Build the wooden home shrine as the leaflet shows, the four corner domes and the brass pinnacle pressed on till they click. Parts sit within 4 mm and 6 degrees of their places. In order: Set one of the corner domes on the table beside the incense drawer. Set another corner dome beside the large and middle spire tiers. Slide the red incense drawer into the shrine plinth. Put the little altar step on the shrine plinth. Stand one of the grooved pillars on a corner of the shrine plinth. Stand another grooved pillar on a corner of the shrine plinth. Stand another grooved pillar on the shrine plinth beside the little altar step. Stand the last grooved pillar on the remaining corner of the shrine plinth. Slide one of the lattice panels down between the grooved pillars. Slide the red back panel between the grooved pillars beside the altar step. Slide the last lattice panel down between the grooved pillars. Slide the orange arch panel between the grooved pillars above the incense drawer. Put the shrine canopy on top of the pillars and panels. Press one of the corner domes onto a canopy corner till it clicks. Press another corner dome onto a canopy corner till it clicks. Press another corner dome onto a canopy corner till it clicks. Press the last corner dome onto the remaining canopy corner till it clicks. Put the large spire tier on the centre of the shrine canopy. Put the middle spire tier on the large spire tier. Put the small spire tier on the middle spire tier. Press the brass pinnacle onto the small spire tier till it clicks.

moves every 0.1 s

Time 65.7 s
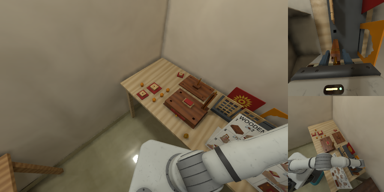C554 R701662309501600500574499567041e623558284

hold
R500500500
hold
hold
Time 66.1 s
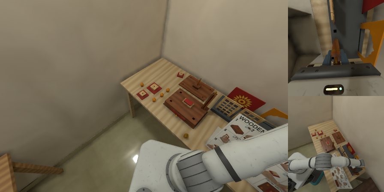C554 R701662309501600499574500567026e623558284

hold
R500498500
R500490500
R499480500
R497471501500499500500
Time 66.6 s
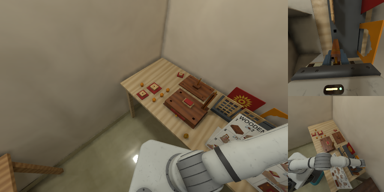C554 R701658308501600499574500567025e622556284

R493464503500498500500
R487454507500496500500
R482445509500494500500
R479441510500494500500
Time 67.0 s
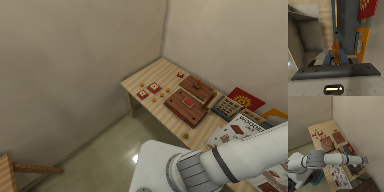C554 R696639311501600499570500571025e614546283

R478442511500493500500
R474444513500492500500
R468449516500490500500
R459462521500487501500
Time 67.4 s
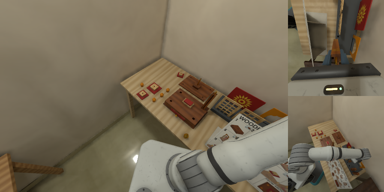C554 R684615317502600500561499579025e600535282

R451474525500485501500
R446482527500484500500
R444484527500483500500
R444485527500483501500
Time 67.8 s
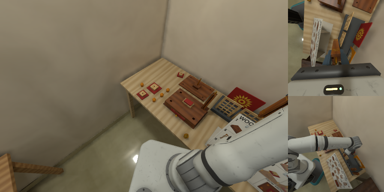C554 R662606328502600500541500591025e583525282

R445485528500483501500
R445484528501483501500
R444484528501483501500
R444485528500483501500
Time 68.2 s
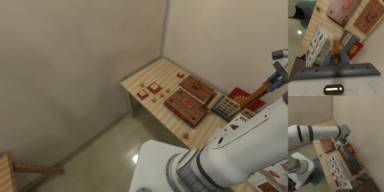C554 R638599340501600500516499599025e569520281

R445486528500482500500
R445487528500482500500
R444491528500483501500
R446505528500484501500
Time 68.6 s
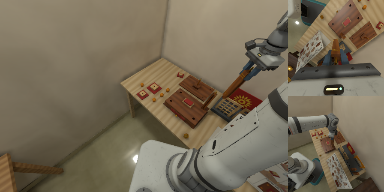C554 R617594351502600500493500600025e559518279

R449521527500484501500
R453533525500485501500
R455539523501486500500
R456542522501487500500
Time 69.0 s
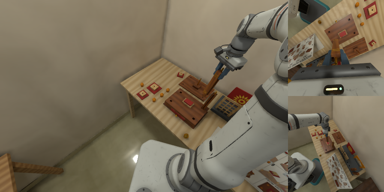C554 R593606363501600500468500595025e555518283

R457542522500487501500
R457542523500487501500
R457543523500487501500
R456542522501487500500
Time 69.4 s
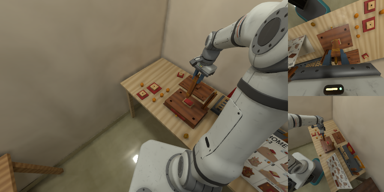C554 R574624372501600500450500587025e554521293

R457541522501487500500
R461538520500488500500
R467535518500489501500
R479528512500493501500
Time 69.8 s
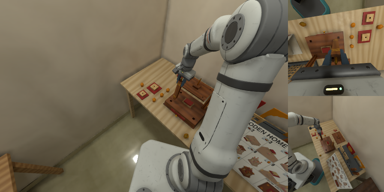C554 R559639380501600500436500577025e550527306

R490521505
R497511501
hold
hold
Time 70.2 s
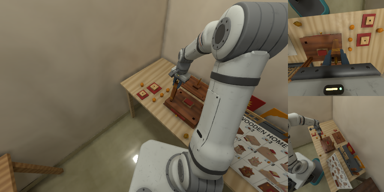C554 R555646382500600500433500575025e549529311

hold
R501501500500499500500
R501503501
R500505500
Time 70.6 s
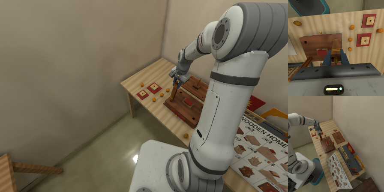C554 R555647383500600500433500574025e549529311

R500505500
R500505500
R500505500
R500505500
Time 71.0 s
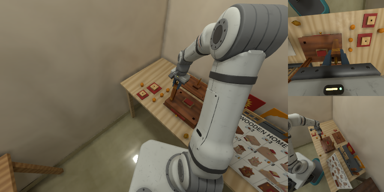C554 R555650383500600500433500574025e549530312

R500505500
R500505500
R500504500
R500504500
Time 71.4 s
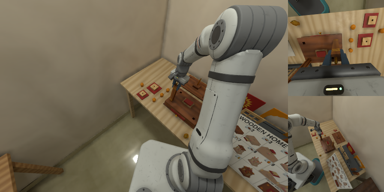C554 R555652383500600500433500574025e549531314

R500505499
R500505499
R500505500
R500504500
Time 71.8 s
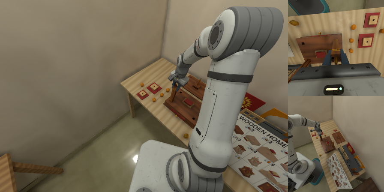C554 R555654383500600500433500574026e550532315

hold
hold
R500500500
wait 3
R500500500500500500515
hold
hold
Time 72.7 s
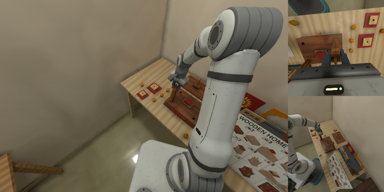C554 R555654383500600500433500574033e550532315

hold
hold
hold
R500495500
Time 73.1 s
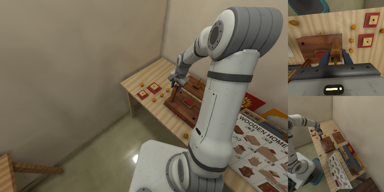C554 R555654383500600500433500574040e550532315

R500484500
R500471499
R500462499
R504462497500499500500
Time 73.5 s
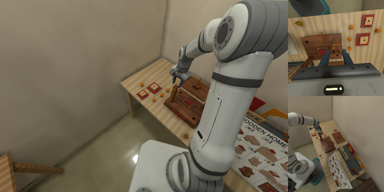C554 R555641382500600501433500574040e549528309

R516471491500495500500
R531481484500491500500
R545489476500487500500
R554494471500485500500
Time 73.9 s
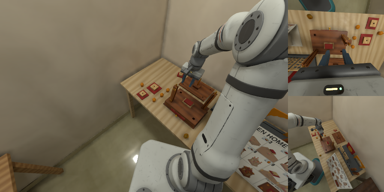C554 R570634374500600501422500563040e553524300

R557497470500484500500
R557499470500483499500
R557501469500483499500
R557500469500483499500
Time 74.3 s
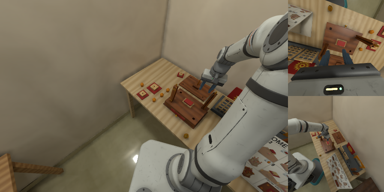C554 R595633361500600501409499542040e560522293

R557500469499484499500
R557501469499484499500
R558501469500483499500
R558500469500483499500
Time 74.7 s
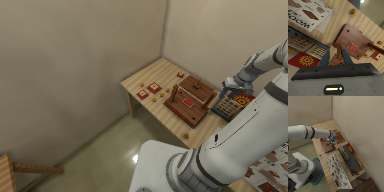C554 R619633347500600501402500518040e568522289

R558500470499483499500
R558501470499484499500
R558502470500484500500
R558503469500483500500
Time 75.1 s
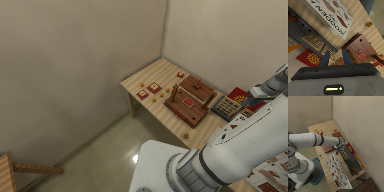C554 R644634334500600501400500494040e579525287

R558505470500483499500
R557507470499484499500
R557508470499484499500
R558509470500483499500
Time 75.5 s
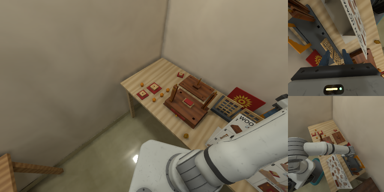C554 R668636321500600500405500470040e594531285

R558509470500483499500
R557508470500484499500
R557508470500484499500
R555509470500484499500
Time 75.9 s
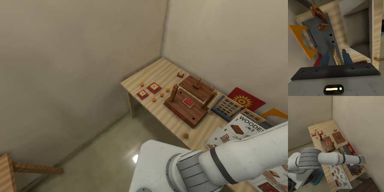C554 R692640307500600500415501447040e609542282

R552510472500485500500
R544509477500487500500
R532508484500491499500
R520505490499494499500
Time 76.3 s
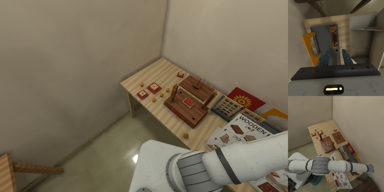C554 R709643298500600500425500434040e622554278

R509502496
hold
hold
hold
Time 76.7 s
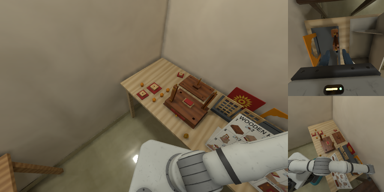C554 R710644298500600499426500433040e624556278

hold
R500507500
R499514499
R500523499
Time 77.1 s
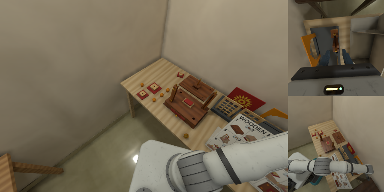C554 R710647298501600499426500433040e625557278

R500529500
R500530500
R500525500
R499518500
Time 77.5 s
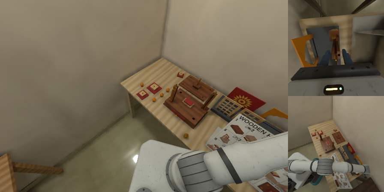C554 R710659298500600499426500433040e628562279

R500512500
R500506500
R500502500
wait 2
R500500500500501500460
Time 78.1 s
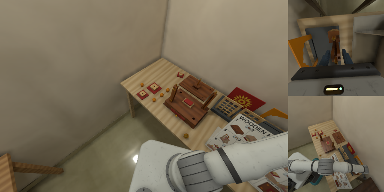C554 R710662298501600499426500433040e628563279

hold
hold
hold
hold
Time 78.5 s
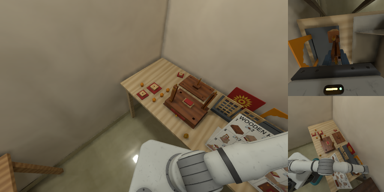C554 R710662298501600499425500433026e628563279

hold
R500495500
R500486500
R498479504
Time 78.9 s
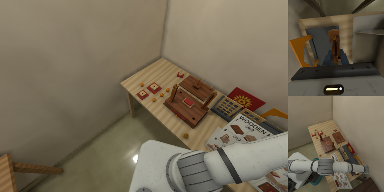C554 R710659298501600499425500433026e628562279

R496477511
R491481525
R485486541
R479490552
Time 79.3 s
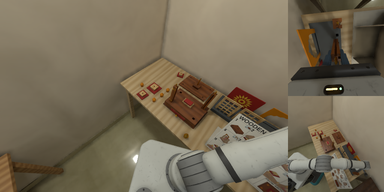C554 R706652308501600499425500433026e624558284

R476493557
R473496557501499500500
R471496556
R468496555
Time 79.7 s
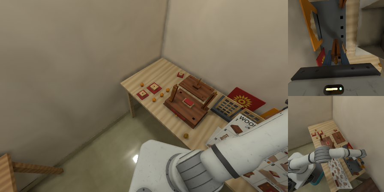C554 R697650330501600500426500433026e617556295

R466496553
R463496551
R461496550
R459495548
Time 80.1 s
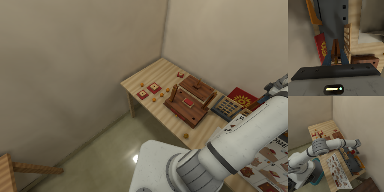C554 R680648355501600500426501433026e609554305

R456496545
R453496542
R451496540
R450495538
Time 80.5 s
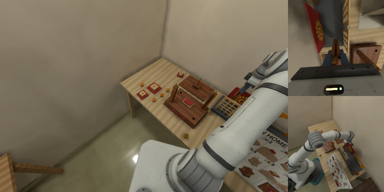C554 R660646374501600500426501433026e599551314

R448495535
R446496532
R444496530
R442496526
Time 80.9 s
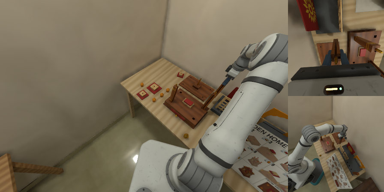C554 R637645389501600500426501433026e587547320

R441496523
R441495521
R440496518
R439497515
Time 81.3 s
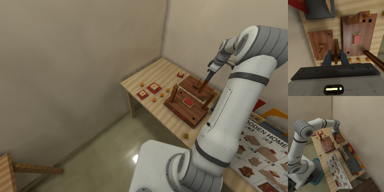C554 R611643398501600501426501433026e575543323

R438498513
R441499511
R446500508
R459504505
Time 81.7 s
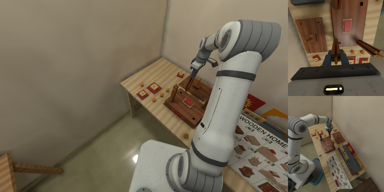C554 R585643403501600501426501433026e563540324

R477509502
R491509501
R498505500
hold
